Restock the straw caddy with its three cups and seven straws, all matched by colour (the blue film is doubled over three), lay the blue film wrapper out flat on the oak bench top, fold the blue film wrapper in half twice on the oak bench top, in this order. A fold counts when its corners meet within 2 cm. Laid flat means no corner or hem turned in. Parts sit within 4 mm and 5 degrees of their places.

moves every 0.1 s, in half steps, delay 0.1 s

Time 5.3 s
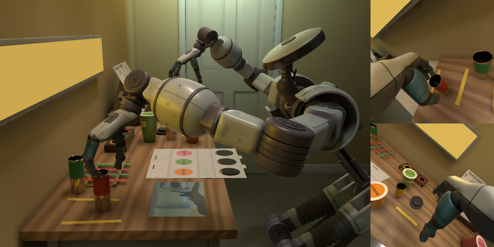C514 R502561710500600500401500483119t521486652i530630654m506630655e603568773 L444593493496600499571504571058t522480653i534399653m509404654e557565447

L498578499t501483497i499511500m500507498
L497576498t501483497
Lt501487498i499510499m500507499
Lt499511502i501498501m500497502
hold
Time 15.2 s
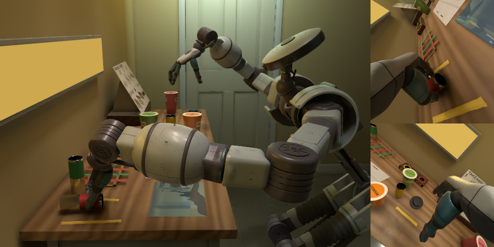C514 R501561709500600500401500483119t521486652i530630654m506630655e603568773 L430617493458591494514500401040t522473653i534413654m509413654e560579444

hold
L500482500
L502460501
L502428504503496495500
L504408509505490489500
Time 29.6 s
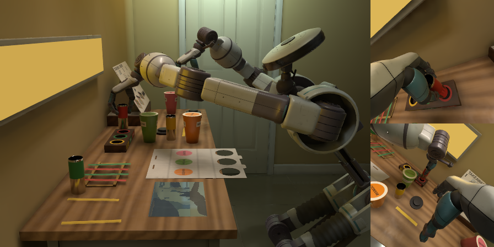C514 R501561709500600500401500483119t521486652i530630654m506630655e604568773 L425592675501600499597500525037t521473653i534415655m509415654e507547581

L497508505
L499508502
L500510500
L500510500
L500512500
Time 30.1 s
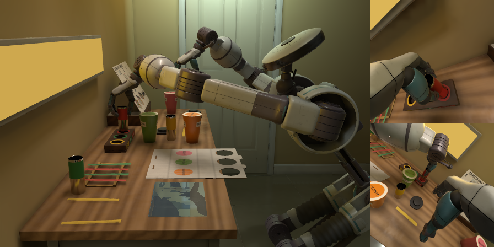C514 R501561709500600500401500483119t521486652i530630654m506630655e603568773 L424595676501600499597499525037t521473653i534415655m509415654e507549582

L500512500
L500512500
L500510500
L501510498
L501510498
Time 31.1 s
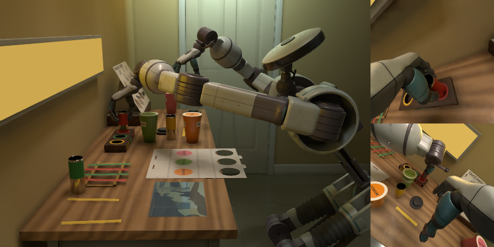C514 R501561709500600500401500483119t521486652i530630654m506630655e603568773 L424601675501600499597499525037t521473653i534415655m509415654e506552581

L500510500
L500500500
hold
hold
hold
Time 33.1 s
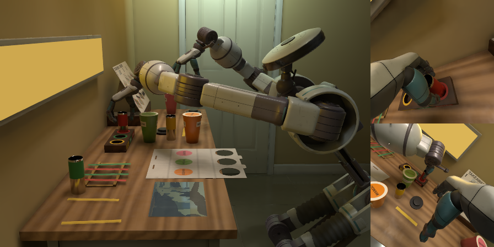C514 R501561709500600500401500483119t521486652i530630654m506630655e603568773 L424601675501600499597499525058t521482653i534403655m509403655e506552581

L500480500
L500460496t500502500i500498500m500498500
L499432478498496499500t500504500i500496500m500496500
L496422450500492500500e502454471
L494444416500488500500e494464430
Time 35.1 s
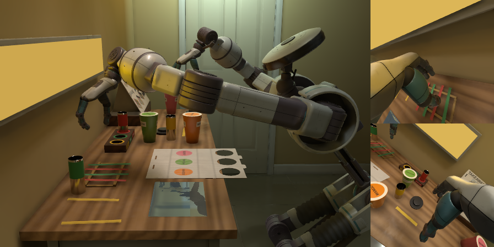C514 R501561709500600500401500483119t521486652i530630654m506630655e604568773 L416581571500600500571500570066t521485653i534399655m509399655e512542505

L492494377500482500500e529500438
L492496377500482500500e529500443
L490492376499482502500e530502445
L492498377498482499500e524506454
L492506384498482499500e521512459
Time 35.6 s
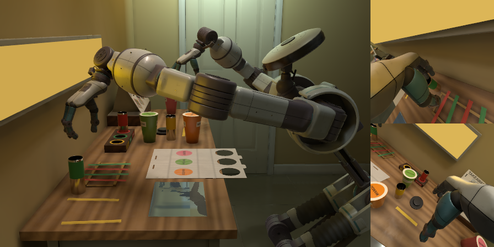C514 R501561709500600500401500483119t521486652i530630654m506630655e604568773 L413580537501600500558500581066t521485653i534399655m509399655e519543490

L493516401499484502500e518512464
L494528437499488502500
L498526473500492500500
L500518496
hold
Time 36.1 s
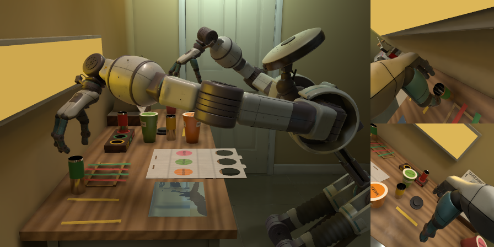C514 R501561709500600500401500483119t521486652i530630654m506630655e604568773 L412585522500600500550499587066t521485653i534399655m509399655e522547484

hold
hold
L500512500
L500526500t500497500i500502500m500502500
L499544502t500496500i500501500m500501500
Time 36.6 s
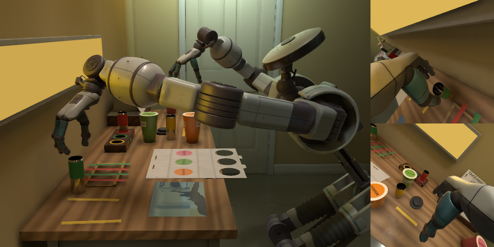C514 R501561709500600500401500483119t521486652i530630654m506630655e604568773 L412587522500600500550500587065t521485653i534399655m509399655e522548484

L500556504t501492500i500503500m500503500
L500562504t500497500e498522496
L501560503t500497500i500505500m500505500e503518492
L500544500t500497500i500502500m500502500
L501528498t500490499i500505500m500505499
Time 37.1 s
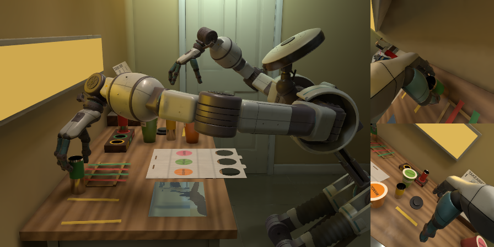C514 R501561709500600500401500483119t521486652i530630654m506630655e603568773 L412602523500600500550500587054t521479653i534404655m509404655e521554482

L500514500t500499500i500502500m501502500
Lt500496499i500504499m500504499
Lt500505500i500499500m500500501
Li500499500m500499500
Lt500500501i500500501m500501501
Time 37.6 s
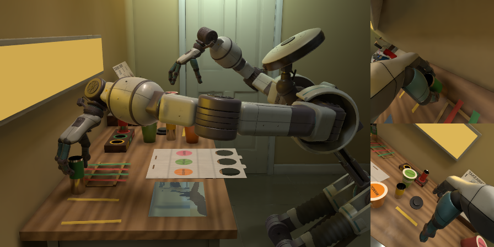C514 R501561709500600500401500483119t521486652i530630654m506630655e603568773 L412604523500600500550500587050t521477653i534406654m509406655e521555482

Lt500496500i500505500m500505500
Lt500495500
Lt500495500i500506500m500506500
Li500505500m500505500
Lt500499500i500501500m500501500
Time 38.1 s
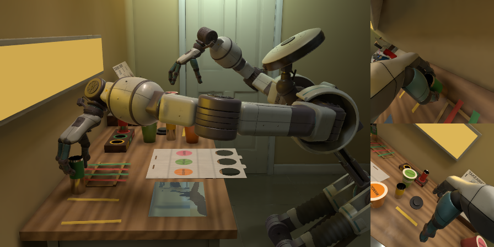C514 R501561709500600500401500483119t521486652i530630654m506630655e603568773 L412604523500600500550500587041t522474654i534412655m509412655e521555482

Lt500492498i499503499m500503498
Lt501484496i499506498m500506497
Lt501483496i499508498m500508497
Lt501483497i499509499m500509498
hold
Li499509498
hold
L500498500
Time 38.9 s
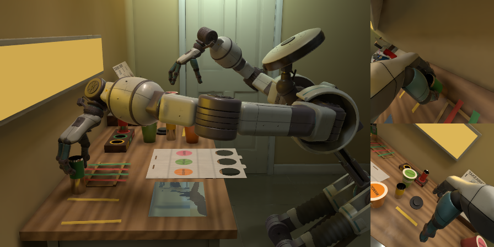C514 R501561709500600500401500483119t521486652i530630654m506630655e603568773 L412604523500600500550500587039t522472653i533413655m509413655e521555482

L501484503
L501468510500504500500
L503452540500512500500
L506446573500520500500e490472524
L509458602499528502500e486474529
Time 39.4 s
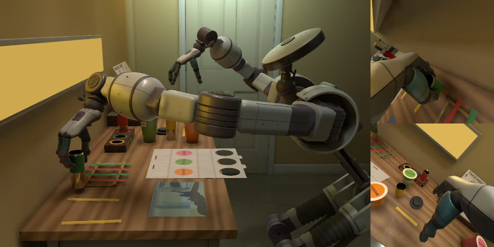C514 R501561709500600500401500483119t521486652i530630654m506630655e603568773 L412597529500600500555500583039t522472653i533413654m509413655e520551485

L509478617500532500500e485484531
L511492622498534499500e478494538
L509492621500534500500e480490539
L510490624503534499500e477492544
L511488625503534499500e479492546
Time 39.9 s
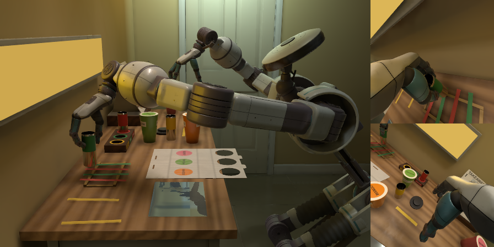C514 R501561709500600500401500483119t521486652i530630654m506630655e603568773 L415592560500600499578501563039t522472653i533413654m509413655e515548495

L512490623500536500500e475496551
L511492622500536500500e476496553
L508492623502534501500e478496554
L510492624503534499500e478498557
Re498504499 L511490622503534499500e479494560
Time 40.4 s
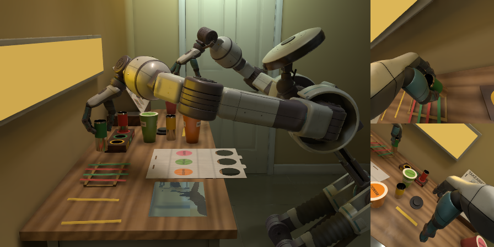C514 R501561709500600500401500483119t521486652i530630654m506630655e604567773 L419589594500600499594500535039t522472653i533413654m509413655e509546511

L511492622500534500500e480498565
L511492622500534500500e482500567
L510488624502536501500e484500568
L511490622502534501500e485506569
L511494622503534499500e487506574
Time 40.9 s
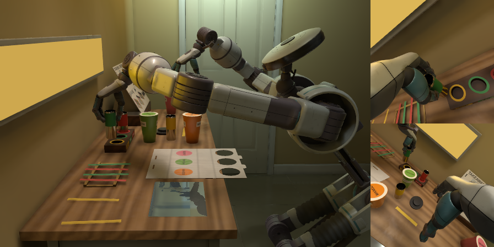C514 R501561709500600500401500483119t521486652i530630654m506630655e603568773 L422586627500600499600500502039t522472653i533413654m509413655e504546530

L509500617503534499500e488510572
L509512602502532501500e492516561
L505522567502524501500e492518540
L501528532502514501500e495520511
L500520507502506501500e498514496
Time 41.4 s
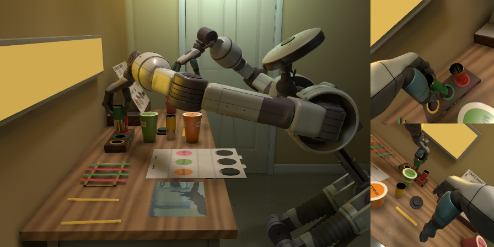C514 R501561710500600500401500483119t521486652i530630654m506630655e603568773 L425589653501600499597499476039t522472653i533413654m509413655e502549544

Re503496499 Le499504494
hold
hold
hold
hold
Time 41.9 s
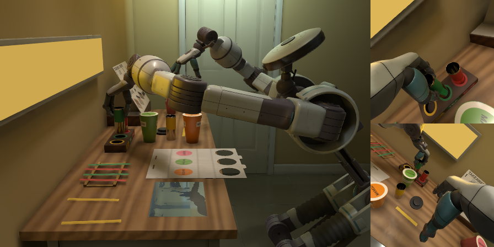C514 R501561709500600500401500483119t521486652i530630654m506630655e604568773 L425591653500600499597500474039t522472653i533413654m509413655e502550544

L498500499
L498498499
hold
hold
hold
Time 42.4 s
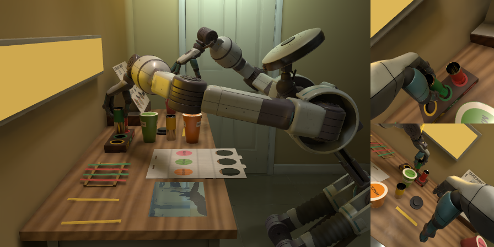C514 R501561709500600500401500483119t521486652i530630654m506630655e604568773 L424591653500600500597500474039t522472653i533413654m509413655e502550544

L499502502
L499508502
L498510503498502499500
L498510503
L500510504497500501500
L499512502
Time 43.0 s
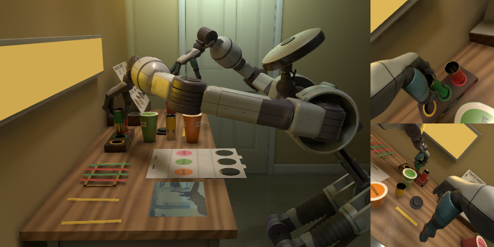C514 R501561709500600500401500483119t521486652i530630654m506630655e604568773 L424593654500600499596499473039t522472653i533413654m509413655e502551545

L500512500
L501512498
L500510500
L500510500
L500510500
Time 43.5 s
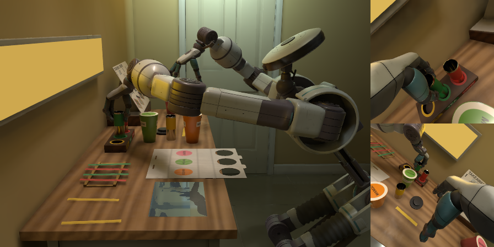C514 R501561709500600500401500483119t521486652i530630654m506630655e604568773 L424596654500600498596499474039t522472653i533413654m509413655e501553545

L500512500
L500512500
L500512500
L498510499
L500510500
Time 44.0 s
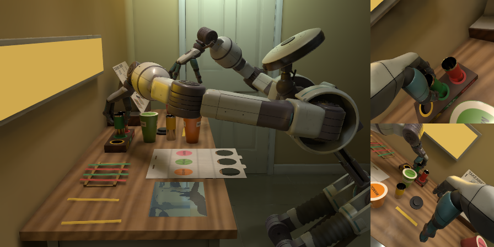C514 R501561709500600500401500483119t521486652i530630654m506630655e604568773 L424599654500600498596499474039t522472653i533413654m509413655e501555544

L500510500
L500512500
L498512499e500498500
L500500500
hold
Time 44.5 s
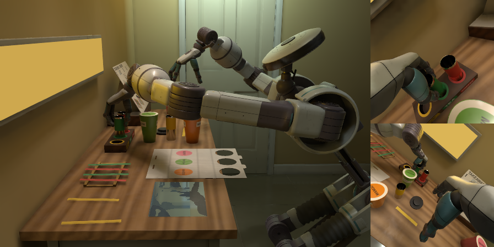C514 R501561709500600500401500483119t521486652i530630654m506630655e604567773 L424601654500600498596499474039t522472653i533413654m509413654e501555544

hold
hold
hold
hold
R511500512 Lt501487497i500505499m499506498e498510499
R529500525 L498498499t500495500i500502500m500502500
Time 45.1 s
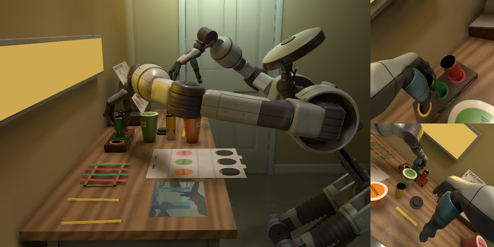C514 R502561710500600500401500483119t521486652i530630654m506630655e605568773 L424601654500600498596499474039t522472653i534413654m509413654e501555544

R555500548 L500484500t500501500i500499500m500499500
R573500567 L502464501
R584500576 L510430504500504500500e506466506
R584498574 L522406507500510500500t500500499i500499500m500499500e510454499
R563498554 L552416511500526500500t500502500i500497500m500497500e508464479
